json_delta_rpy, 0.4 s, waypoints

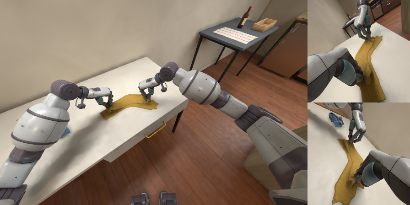R 661 24 198, 1 6 -100, 31 95 6, 0, tips 20 52 152, 31 60 154, 6 61 154. L 613 264 197, 4 -4 -100, -71 70 -6, 0, tips 21 -44 153, 30 -61 154, 6 -57 152. Base. Camera 191 -4 748, 61 -3 -80, -5 -100 0

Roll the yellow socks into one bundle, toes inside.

{"right": {"position": {"x": -18.2, "y": -3.1, "z": -26.0}, "rotation": {"roll": 0.0, "pitch": 0.1, "yaw": 0.1}, "thumb": {"thumb_x": 5.6, "thumb_y": 34.2, "thumb_z": -16.9}, "index": {"index_x": -3.1, "index_y": -25.0, "index_z": -12.6}, "middle": {"middle_x": 0.7, "middle_y": -11.1, "middle_z": -7.0}}, "left": {"position": {"x": -18.3, "y": -5.1, "z": -28.0}, "rotation": {"roll": 0.2, "pitch": 0.1, "yaw": -0.3}, "thumb": {"thumb_x": 5.2, "thumb_y": -38.8, "thumb_z": -17.9}, "index": {"index_x": -2.9, "index_y": 25.1, "index_z": -13.1}, "middle": {"middle_x": 1.1, "middle_y": 6.4, "middle_z": -3.4}}, "base": {"forward": 0.1, "left": 0.4, "turn_left": 0.0}}
